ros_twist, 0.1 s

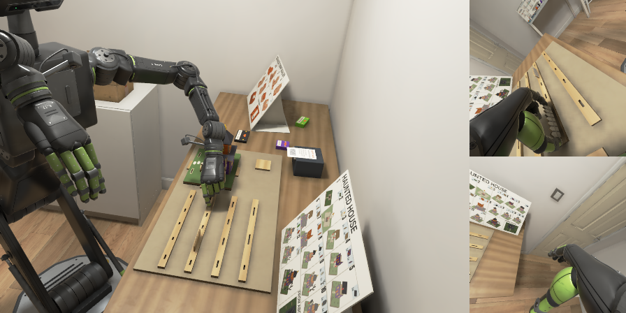R 534 -227 428, 0 0 -100, 100 0 0, 96, tips 15 -12 123, 21 106 124, 4 106 125, -13 107 122, -28 104 102. L 456 289 40, 16 8 -98, -43 90 0, 45, tips 15 -6 124, 15 -89 125, 7 -43 73, -10 -41 66, -21 -39 59. Base. Camera 1039 -524 806, -45 73 -52, 83 56 7

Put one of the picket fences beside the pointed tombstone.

right_twist: {linear: {x: 0.000, y: 0.000, z: 0.000}, angular: {x: 0.00, y: 0.00, z: 0.00}}
right_gripper: {position: 0.096}
right_thumb: {thumb_x: 0.000, thumb_y: 0.000, thumb_z: 0.000}
right_index: {index_x: 0.000, index_y: 0.000, index_z: 0.000}
right_middle: {middle_x: 0.000, middle_y: 0.000, middle_z: 0.000}
right_ring: {ring_x: 0.000, ring_y: 0.000, ring_z: 0.000}
right_little: {little_x: 0.000, little_y: 0.000, little_z: 0.000}
left_twist: {linear: {x: 0.000, y: 0.000, z: 0.000}, angular: {x: 0.00, y: 0.00, z: 0.00}}
left_gripper: {position: 0.029}
left_thumb: {thumb_x: 0.000, thumb_y: 0.000, thumb_z: 0.000}
left_index: {index_x: 0.000, index_y: 0.000, index_z: 0.000}
left_middle: {middle_x: 0.000, middle_y: 0.000, middle_z: 0.000}
left_ring: {ring_x: 0.000, ring_y: 0.000, ring_z: 0.000}
left_little: {little_x: 0.000, little_y: 0.000, little_z: 0.000}
cmd_vel: {linear: {x: 0.000, y: 0.000}, angular: {z: 0.00}}
